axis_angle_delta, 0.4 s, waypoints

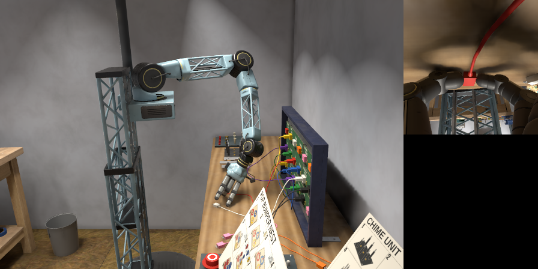R 387 -89 8, -55 4 -84, -21 -98 8, 17, tips 0 -23 158, 30 125 157, 0 18 160, -30 123 158. Base. Camera 187 -1568 753, 7 96 -28, 100 -9 -5

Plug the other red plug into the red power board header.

position: 0.0 0.0 0.1; rotation: -0.09 -0.99 -0.12 0.2; gripper: 0.1; thumb: 0.0 0.4 -0.2; index: 0.0 -0.7 0.6; middle: 0.0 -0.8 -0.5; ring: 0.0 -0.6 0.5
base: 0.0 0.0 0.0
